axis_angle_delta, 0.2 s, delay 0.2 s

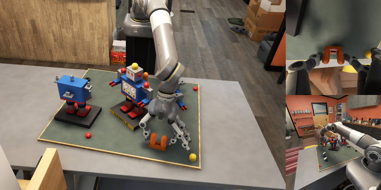R 865 111 63, 22 -5 -97, 23 97 0, 60, tips 0 -43 176, 30 115 164, 0 40 178, -30 115 164. Base. Camera 1499 43 752, -80 -1 -60, -4 100 5

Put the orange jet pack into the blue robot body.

position: 0.0 0.0 0.7; gripper: 4.5; thumb: 0.0 1.6 -0.3; index: 0.0 -1.3 0.8; middle: 0.0 -2.5 -0.6; ring: 0.0 -1.3 0.8
